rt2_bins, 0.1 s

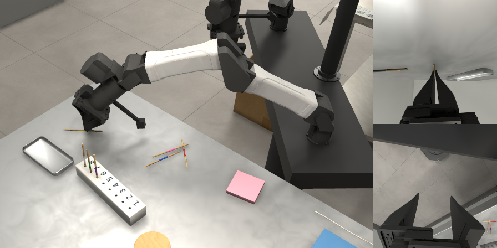R 270 27 106, 4 0 -100, -5 100 0, 75. L 708 266 13, 70 -3 -71, 4 100 0, 3. Camera 499 1192 885, -5 -73 -68, -100 4 4

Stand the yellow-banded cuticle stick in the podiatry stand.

0 128 128 128 128 128 128 0 127 129 131 129 130 126 255
